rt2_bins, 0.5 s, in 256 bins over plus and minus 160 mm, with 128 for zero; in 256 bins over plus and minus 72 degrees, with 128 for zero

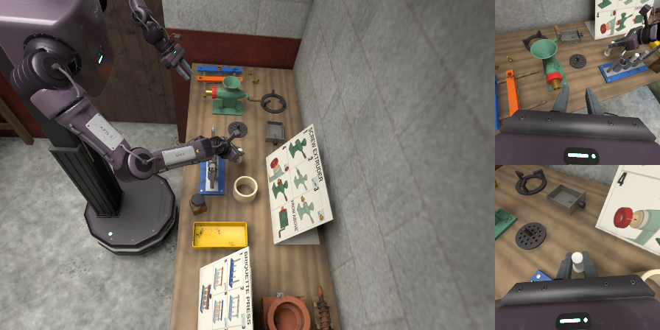R 598 -18 82, 57 42 -71, 59 -81 0, 20. L 359 269 247, 66 -27 -71, -38 -93 0, 31. Base. Camera 481 -790 1162, 12 54 -83, 99 -3 12

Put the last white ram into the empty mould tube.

0 92 131 182 128 128 128 253 128 128 128 128 128 128 183 128 128 128
